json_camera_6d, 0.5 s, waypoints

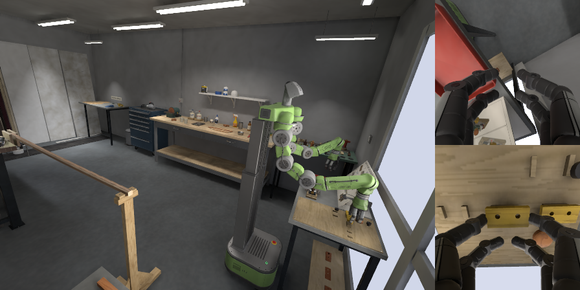R 820 443 1151, -8 95 31, 49 -24 84, 54, tips 19 -34 146, 18 36 147, -18 13 142, -18 -14 142. L 1023 214 1738, -9 94 32, 88 -7 46, 26, tips 18 21 146, 18 -21 147, -18 -21 147, -18 21 147. Base. Camera 766, 8 -94 -32
{"right": {"position": [0.820, 0.443, 1.151], "rotation": [-0.866, -0.218, 0.449, 0.494, -0.239, 0.836], "gripper": 0.054, "thumb": [0.019, -0.034, 0.146], "index": [0.018, 0.036, 0.147], "middle": [-0.018, 0.013, 0.142], "ring": [-0.018, -0.014, 0.142]}, "left": {"position": [1.023, 0.214, 1.738], "rotation": [-0.460, -0.319, 0.828, 0.884, -0.073, 0.462], "gripper": 0.026, "thumb": [0.018, 0.021, 0.146], "index": [0.018, -0.021, 0.147], "middle": [-0.018, -0.021, 0.147], "ring": [-0.018, 0.021, 0.147]}, "base": [0.000, 0.000, 0.000]}

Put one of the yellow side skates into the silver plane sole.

{"right": {"position": [0.815, 0.397, 1.255], "rotation": [-0.866, -0.224, 0.447, 0.493, -0.236, 0.838], "gripper": 0.041, "thumb": [0.019, -0.030, 0.146], "index": [0.018, 0.027, 0.145], "middle": [-0.018, 0.027, 0.145], "ring": [-0.018, -0.028, 0.145]}, "left": {"position": [1.022, 0.214, 1.739], "rotation": [-0.460, -0.320, 0.828, 0.884, -0.074, 0.462], "gripper": 0.026, "thumb": [0.018, 0.021, 0.146], "index": [0.018, -0.021, 0.147], "middle": [-0.018, -0.021, 0.147], "ring": [-0.018, 0.021, 0.147]}, "base": [0.000, 0.000, 0.000]}
